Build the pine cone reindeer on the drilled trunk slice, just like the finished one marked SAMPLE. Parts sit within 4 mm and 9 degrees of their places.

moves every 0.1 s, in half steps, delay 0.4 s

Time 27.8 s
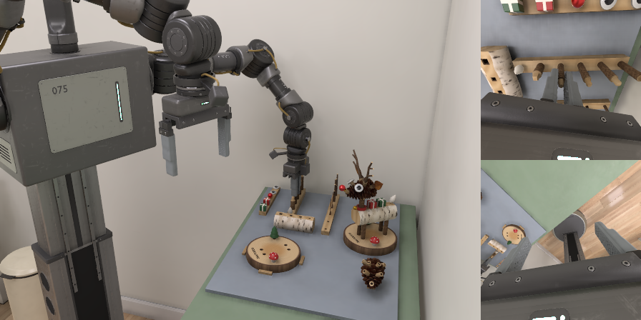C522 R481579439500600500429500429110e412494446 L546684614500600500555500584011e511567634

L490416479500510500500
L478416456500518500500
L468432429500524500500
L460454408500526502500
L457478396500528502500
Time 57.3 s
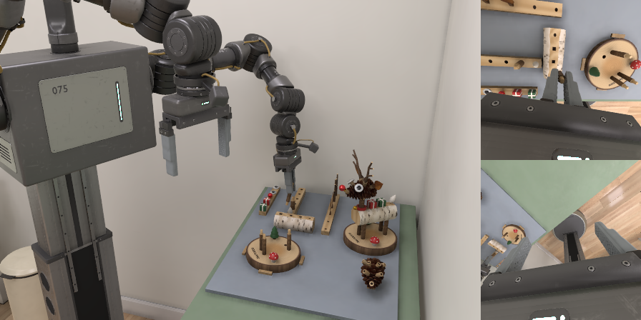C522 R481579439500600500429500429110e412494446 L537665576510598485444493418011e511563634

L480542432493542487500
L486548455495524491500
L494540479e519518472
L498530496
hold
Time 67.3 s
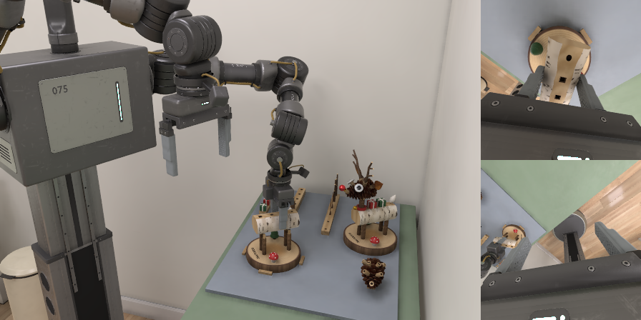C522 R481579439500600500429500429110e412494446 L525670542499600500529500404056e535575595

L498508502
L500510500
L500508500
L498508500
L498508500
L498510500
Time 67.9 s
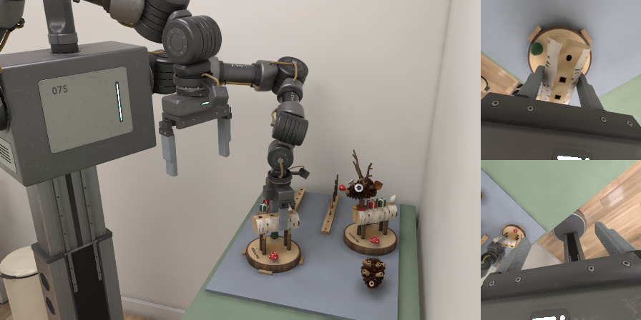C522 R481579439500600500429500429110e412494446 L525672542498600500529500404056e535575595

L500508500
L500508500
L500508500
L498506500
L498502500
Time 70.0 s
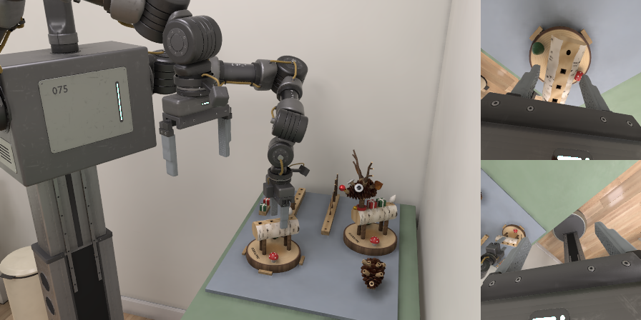C522 R481579439500600500429500429110e412494446 L525665543499600500531500405069e534572598

L528536611500444500500
L528540609500444498500
L529544607500444498500
L527548605502444498500
L524558590500450500500
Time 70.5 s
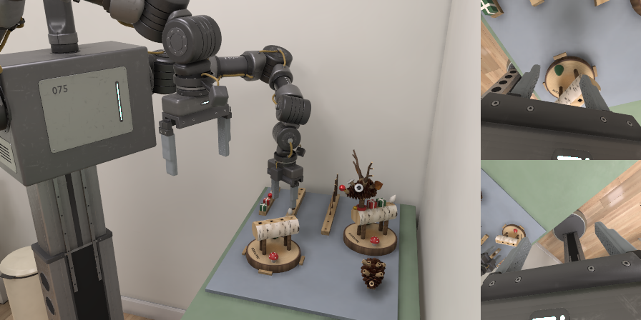C522 R481579440500600500429500429110e412494446 L532667568499600499568500427069e523569621

L519570578500458500500
L512572547500474498500
L506564519
L502548500
L498532498500500500500
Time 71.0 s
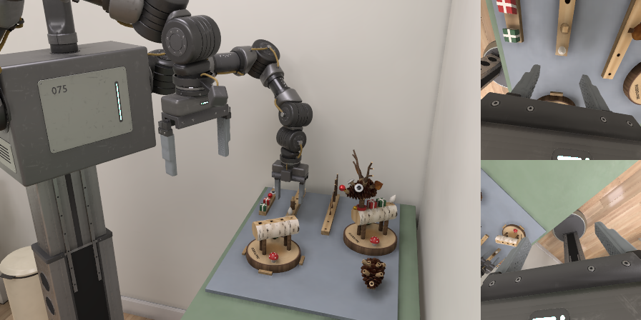C522 R481579439500600500429500429110e412494446 L538681593499600499593501464069e516567629

L498514498
L498504502
hold
hold
L500500498
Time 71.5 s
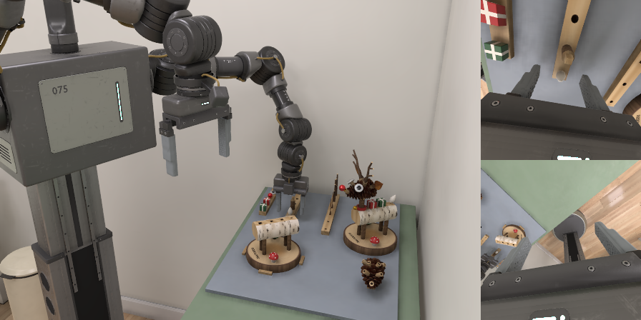C522 R481579439500600500429500429110e412494446 L539692595500600500595500469069e519572625

hold
hold
hold
L500500500
hold
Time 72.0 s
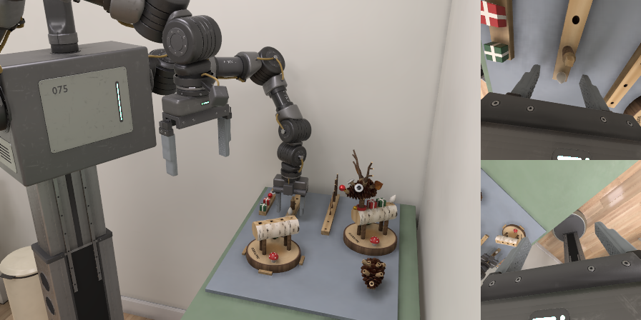C522 R481579439500600500429500429110e412494446 L539692595500600500595500469069e519572625

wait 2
L500498498500500500460
L500498500500500500460
L500498500500500500460
hold
L500500500500500500460
L500500500500500500469
hold
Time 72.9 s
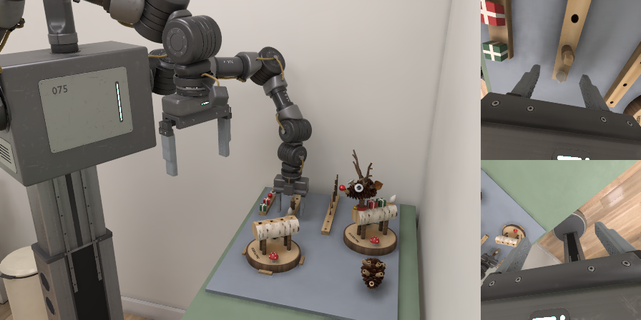C522 R481579439500600500429500429110e412494446 L539692595500600500595500469055e519572625

hold
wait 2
L498490500
L498476500
L500452496500498502500
L501428488497496506500
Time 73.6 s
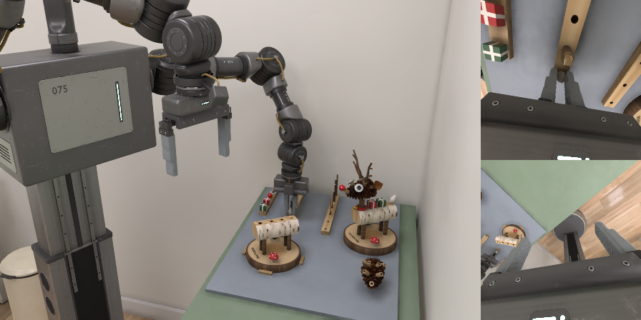C522 R481579439500600500429500429110e412494446 L539692595500600500595500469015e519572625

L503414466497490516500
L508416436494484528500
L512424413493480536500
L515434399492480539500e554510435
L516440393494480540500e560508417
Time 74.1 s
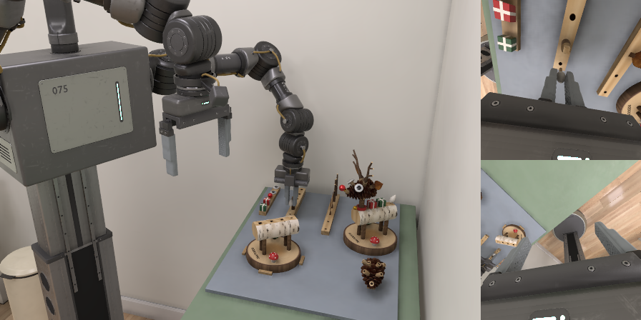C522 R481579439500600500429500429110e412494446 L540679593496600498596504472015e516567629

L516440391496480540500
L510448392498480540500
L506452390498480540500e555496384
L499472403499484532500e543488397
L489498425500490522500e525492424
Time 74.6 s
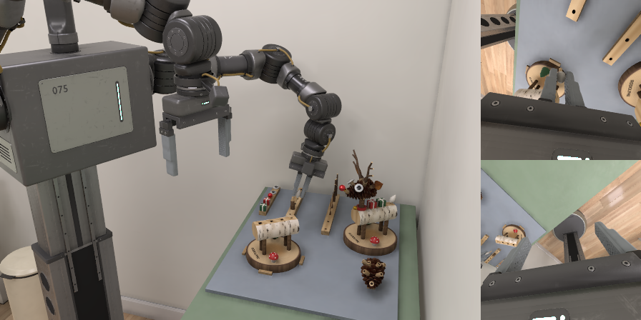C522 R481579439500600500429500429110e412494446 L543662569465593489593533488015e527569613

L478520452501494512500e512504459
L480524478
L486518495
L492508501498500500500
hold
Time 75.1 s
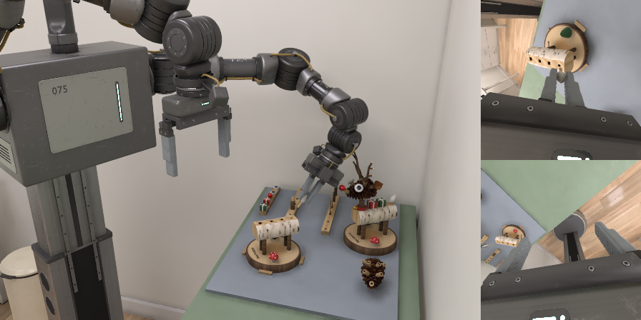C522 R481580439500600500429500429110e412494446 L542658547445582484583555498015e537568591

hold
hold
L500502500
L500504500
L498506498
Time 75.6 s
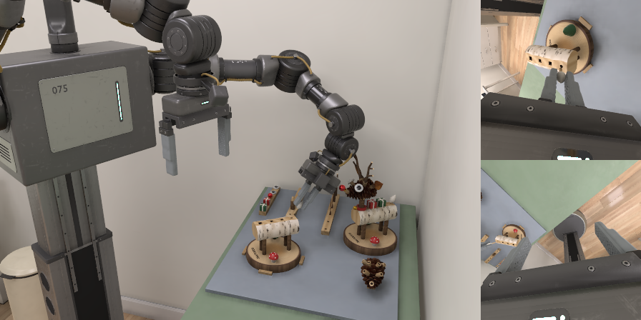C522 R481579439500600500429500429110e412494446 L540660546445582483583556498015e537569592

L496508498498498500500
L494508497
L492510497
L492510497
L492510497
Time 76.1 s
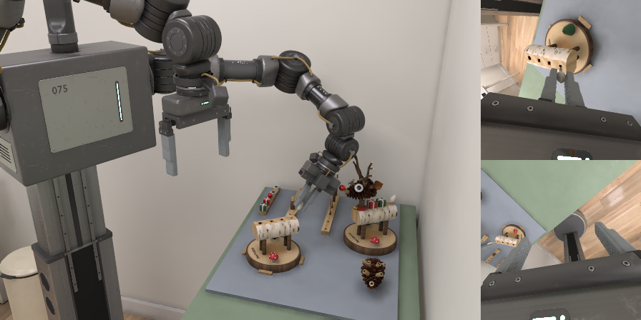C522 R481579439500600500429500429110e412494446 L540661546445582482583555498015e537570592

L494508497
L494510499
L492510497
L492510497
L492508497
